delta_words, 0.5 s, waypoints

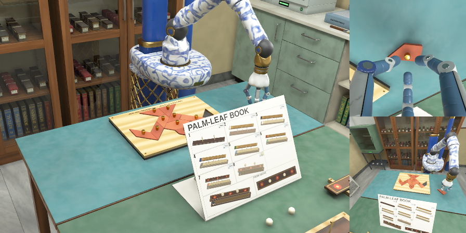R 392 780 1511, 0 100 -1, 76 0 -65, 31, tips 0 -24 146, 20 12 147, -20 12 146. Base. Camera 849, 2 50 87, 100 -4 0

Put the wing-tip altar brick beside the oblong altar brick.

R left 1 down 15 away 1 close 7t500504500i496497500m503498500 B500500500
